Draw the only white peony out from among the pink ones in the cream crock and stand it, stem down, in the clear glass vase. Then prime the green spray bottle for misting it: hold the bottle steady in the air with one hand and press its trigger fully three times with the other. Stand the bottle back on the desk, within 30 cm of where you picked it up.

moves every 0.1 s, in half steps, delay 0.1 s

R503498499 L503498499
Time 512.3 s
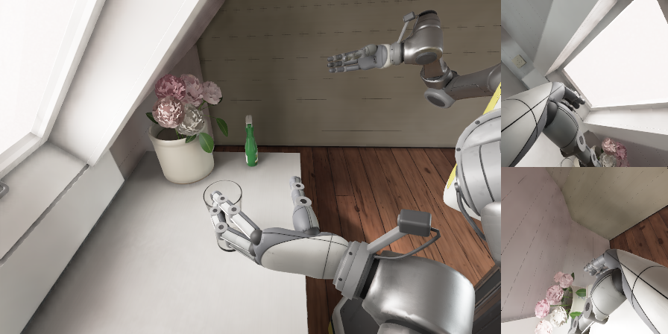C540 R565575465401504486489543589104t509490633i525612635m507613635r489613631e672617484 L500571319467499595595500533104t509510633i525388635m507387635r489387631e594628242

hold
R502502494498498499500
R500506489494496498500
R498510482490492498500
R498514473486488497500e503502499
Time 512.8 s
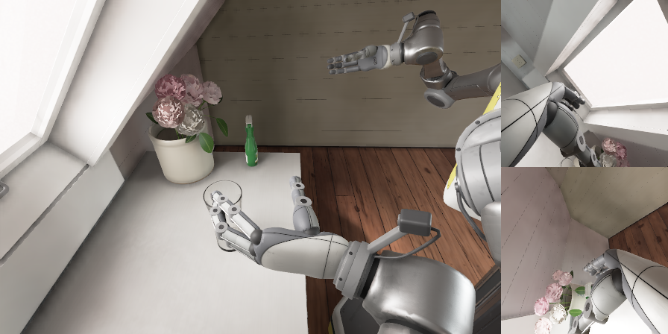C540 R565577462402505482486548587104t509490633i525612635m507613635r489613631e672617483 L500571319467499595595499533104t509510633i525388635m507387635r489387631e594628242

R498518467483486495500e504500500
R498522461479482494500e503502499
R501524453472480493500e503506497
R503524448469478492500e503506497
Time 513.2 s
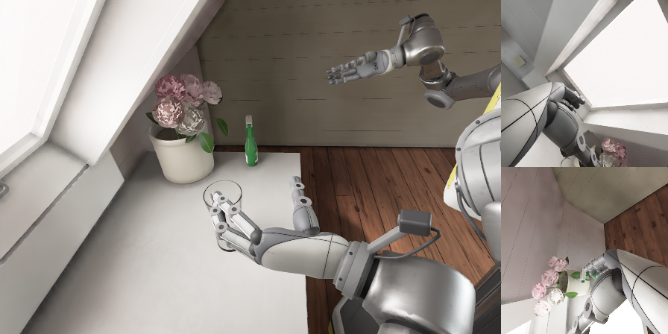C540 R564581454405505470479561577104t509490633i525612635m507613635r489613631e672618483 L500571319467499595595499533104t509510633i525388635m507387635r489387631e594628242

R506522442465476491500e504506495
R509520435459472490500e504508495
R513514430453472488500e503510497
R520508428449470487500e502508494
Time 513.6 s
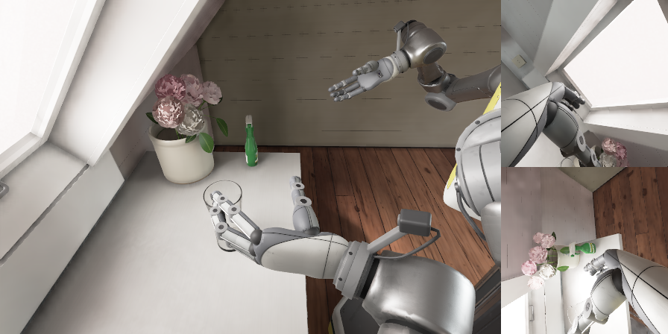C540 R566586440412500453473582551104t509490633i525612635m507613635r489613631e673620482 L500571319467499595595499533104t509510633i525388635m507387635r489387631e594628242

R523500430443470486500e505508493
R528492429438470484500e506510491
R530482434434470483500e506510491
R533470442430470481500e504512491
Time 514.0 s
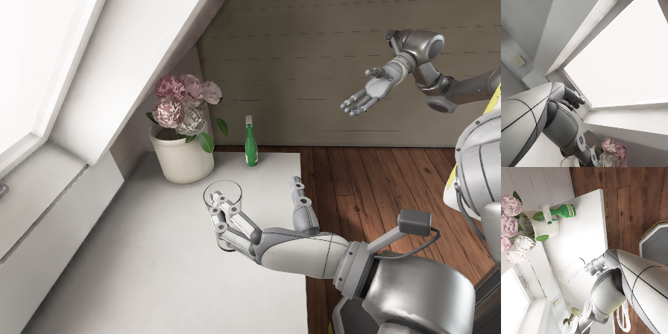C540 R572583423424483437480598498104t509490633i525612635m506613635r489613631e673621480 L500571319467499595595499533104t509510633i525388635m507387635r489387631e594628242

R534460451423472476500e504514491
R533448466420472475500e503514488
R531440482416472473500e505516487
R529434498415472471500e505518487
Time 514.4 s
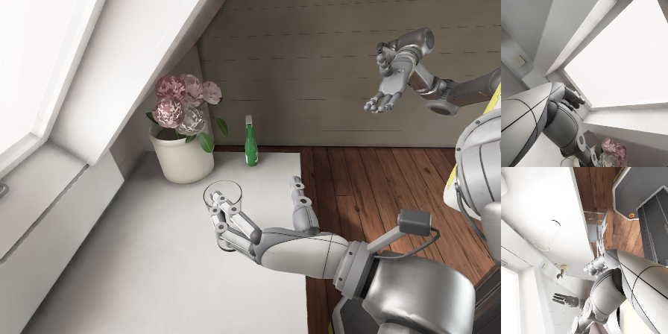C540 R579571417430461440504581442104t509490633i525612635m506613635r489613631e674624479 L500571319467499595595499533104t509510633i525388635m507387635r489387631e594628242

R527432513418470472500e503518486
R527432525421468477500e506518485
R525434540424468481500e508518486
R520434557423468483500e506516485
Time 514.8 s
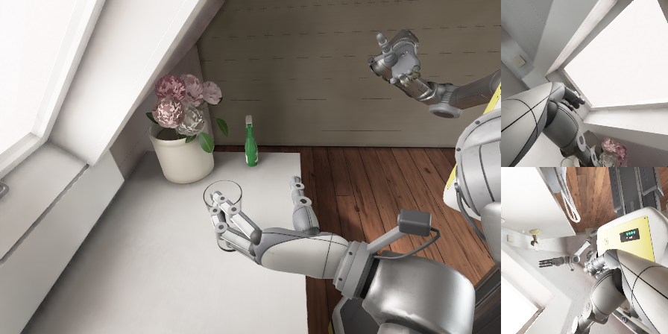C540 R584558423433445450530542414104t509490633i525612635m506613635r489613631e676626477 L500571319467499595595499533104t509510633i525388635m507387635r489387631e594628242

R512436573422468486500e500518485
R500442588421470488500e491520486
R489454599421470488500e486520486
R480466610421472488500e484518485
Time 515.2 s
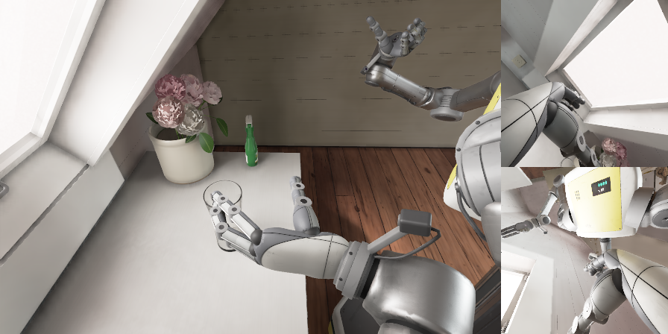C540 R584546442435430470552488416104t509490633i525612635m506613635r489613631e675629475 L500571320467499595595499533104t509510633i525388635m507387635r489387631e594628242

R470484619419474487500e485518483
R462504625420476486500e487520484
R453524625420478484500e486518486
R445544624420478484500e486518486
